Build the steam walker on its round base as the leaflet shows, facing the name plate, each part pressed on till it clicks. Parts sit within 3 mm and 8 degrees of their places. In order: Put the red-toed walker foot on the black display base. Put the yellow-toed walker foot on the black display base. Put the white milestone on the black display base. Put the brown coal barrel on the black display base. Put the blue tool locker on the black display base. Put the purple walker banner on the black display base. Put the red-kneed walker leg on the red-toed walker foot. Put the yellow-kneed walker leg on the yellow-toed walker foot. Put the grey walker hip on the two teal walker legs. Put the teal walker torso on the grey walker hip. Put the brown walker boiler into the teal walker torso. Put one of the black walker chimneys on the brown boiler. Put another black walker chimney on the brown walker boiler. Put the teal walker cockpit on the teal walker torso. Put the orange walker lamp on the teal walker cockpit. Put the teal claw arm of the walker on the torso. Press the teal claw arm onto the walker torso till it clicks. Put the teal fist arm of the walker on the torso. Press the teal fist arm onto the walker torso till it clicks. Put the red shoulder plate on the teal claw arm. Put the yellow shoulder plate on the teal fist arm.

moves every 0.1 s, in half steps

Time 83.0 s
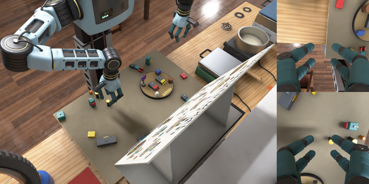C554 R467701384488599488427499568034t518475631i519525631m481525631r481475631e402625374 L551685470500600500429500430033t518525631i519475631m481475631r481525631e569627545

R440512493497604505500
R443512497496602507500
R446512502498604508500e467510509
R452512505498604508500e469508509
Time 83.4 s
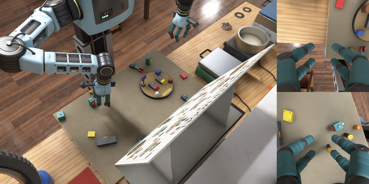C554 R457703383480598496478499598034t518475631i519525631m481525631r481475631e395628376 L551685470500600500429500430033t518525631i519475631m481475631r481525631e569627545

R457512509499604506500e469508511
R462510512501602506500
R468510513501602506500
R475512513503600507500
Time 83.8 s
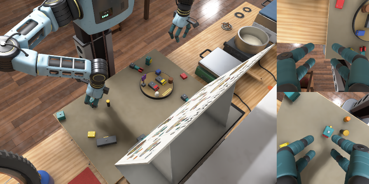C554 R451705385479597509536500593034t518475631i519525631m481525631r481475631e389629378 L551685470500600500429500430033t518525631i519475631m481475631r481525631e569627545

R483516513503592505500
R490526508501564504500
R494534507502534502500
R497528503
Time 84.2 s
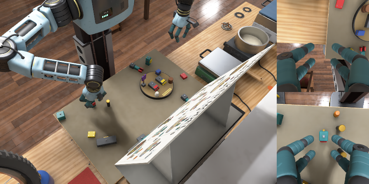C554 R449709386482597518571500571034t518475631i519525631m481525631r481475631e386631379 L551685470500600500429500430033t518525631i519475631m481475631r481525631e569627545

R498516502500504500500
hold
hold
hold
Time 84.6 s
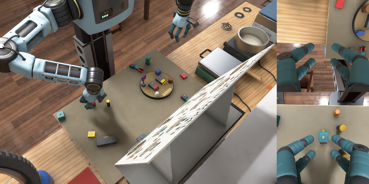C554 R448712386482597519572500569034t518475631i519525631m481525631r481475631e387632379 L551685470500600500429500430033t518525631i519475631m481475631r481525631e569627545

hold
hold
R500498502
R502498502
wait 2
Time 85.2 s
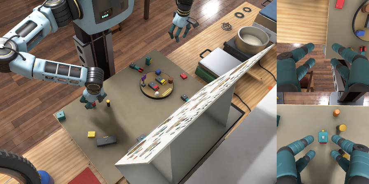C554 R449711386482597518572500569034t518475631i519525631m481525631r481475631e387632379 L551685470500600500429500430033t518525631i519475631m481475631r481525631e569627545

hold
R499508504
R499516504
R499524504
R500526502
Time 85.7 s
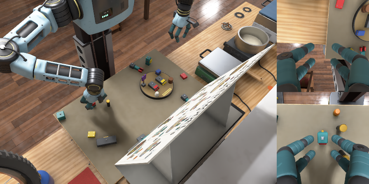C554 R449714387482597519572500569034t518475631i519525631m481525631r481475631e388632379 L551685470500600500429500430033t518525631i519475631m481475631r481525631e569627545

R498524502
R498518502
hold
hold
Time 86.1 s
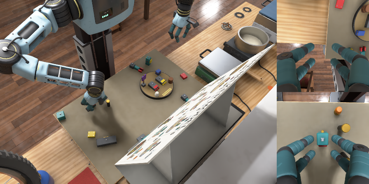C554 R449717387482597519572500569034t518475631i519525631m481525631r481475631e389633378 L551685470500600500429500430033t518525631i519475631m481475631r481525631e569627545

hold
hold
R498502502t500511500i500487500m500488500r500512500
hold
R498504502t500511500i500488500m500488500r500512500
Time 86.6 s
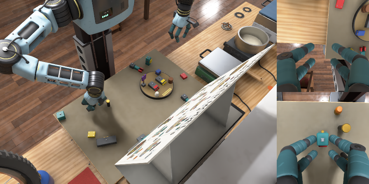C554 R449717387482597518572500569019t518482631i519518632m481517631r481483631e389633378 L551685470500600500429500430033t518525631i519475631m481475631r481525631e569627545

Rt500499500i500499499r500506500
R500502502t500505498i500490496m500493497r500506497
R500500502t500515493i500474487m500480489r500519489
Rt500525488i500463478m500469479r500531480
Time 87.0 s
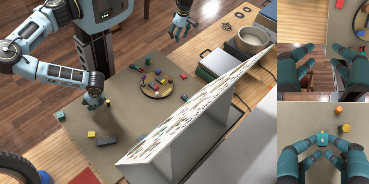C554 R449718387482597519572500569017t518483631i519516631m481506629r481493628e389633378 L551685470500600500429500430033t518525631i519475631m481475631r481525631e569627545

R500494502t500527486i500460474m500471479r500529479
R498480502
R502462502r500527481
R513430507
